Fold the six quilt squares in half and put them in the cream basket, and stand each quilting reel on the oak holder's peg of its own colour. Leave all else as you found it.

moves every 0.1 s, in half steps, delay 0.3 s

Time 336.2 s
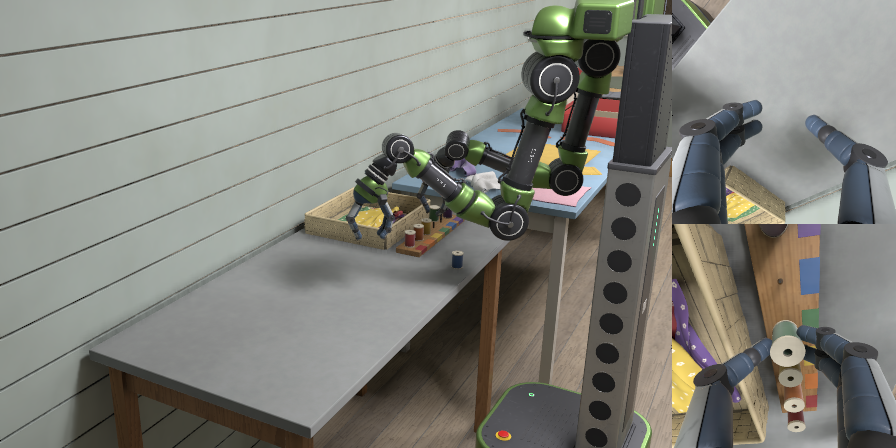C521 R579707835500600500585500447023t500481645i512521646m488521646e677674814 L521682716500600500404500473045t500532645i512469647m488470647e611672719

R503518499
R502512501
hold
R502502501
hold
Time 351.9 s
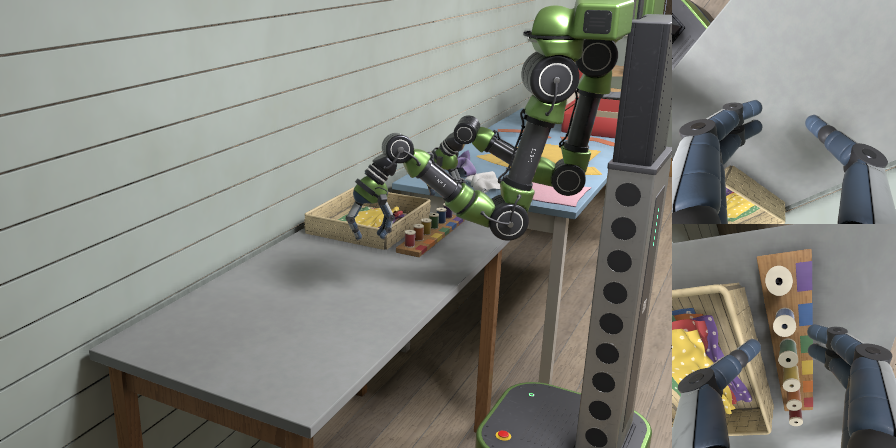C521 R587695847498600501585502447049t500466645i512532646m488533647e680674815 L521682716500600500404500473045t500532645i512469647m488470647e611672719

R544406469
R539424473502502504500
R531444477
R521462485
R514480490502500501500
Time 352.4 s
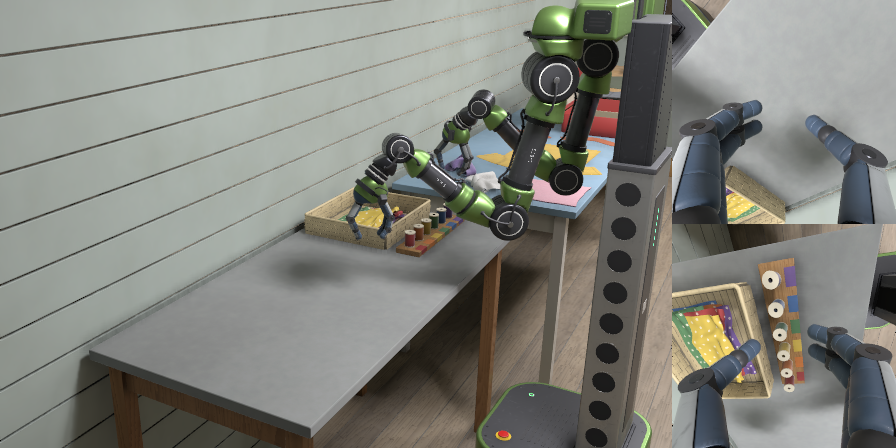C521 R593674842493600505583509445049t500466645i512532646m488533647e678674815 L521682716500600500404500473045t500532645i512469647m488470647e611672719

R508490495
hold
hold
hold
hold
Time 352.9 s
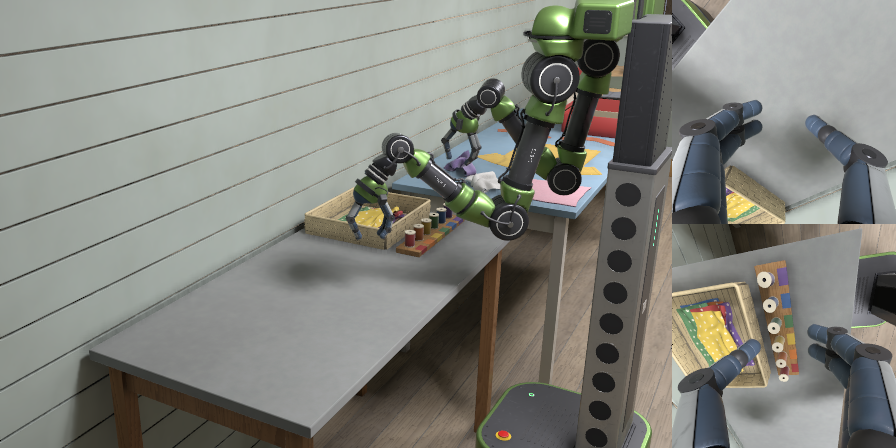C521 R598664838491599506583511445049t500466645i512532646m488533647e676674815 L521682716500600500404500473045t500532645i512469647m488470647e611672719

hold
hold
hold
hold
hold
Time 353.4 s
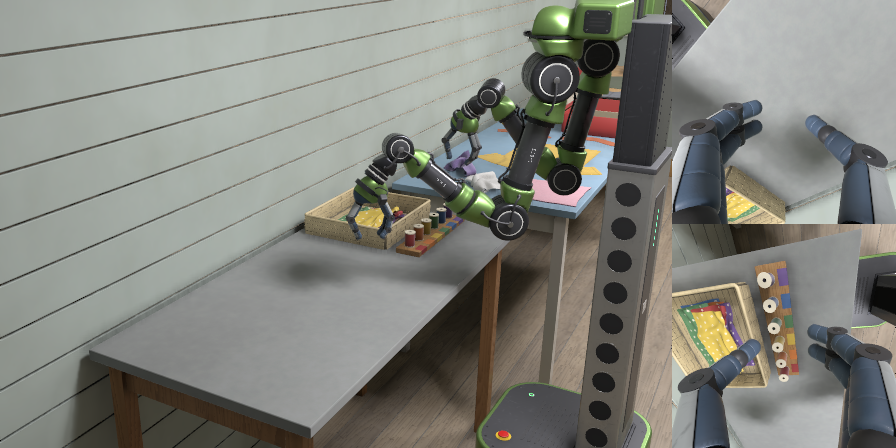C521 R598664839491599506583511445049t500466645i512532646m488533647e676674815 L521681716500600500404500473045t500532645i512469647m488470647e611672719

hold
hold
hold
hold
hold
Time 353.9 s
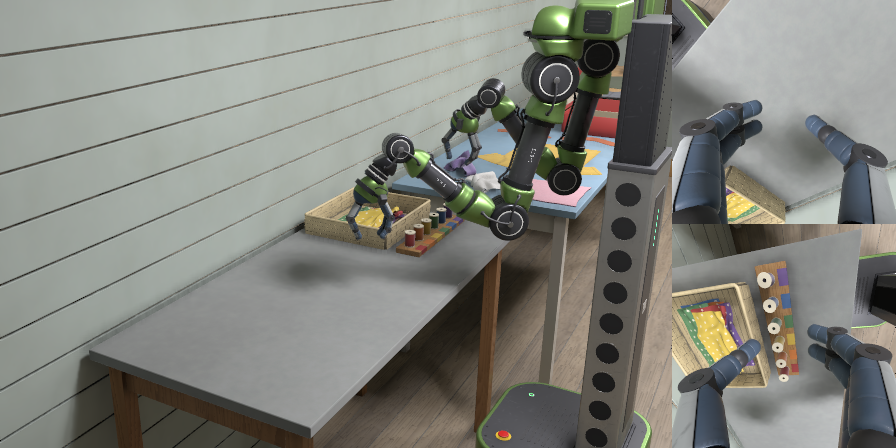C521 R598664839491599506583511445049t500466645i512532646m488533647e676673815 L521682716500600500404500473045t500532645i512469647m488470647e611672719

done
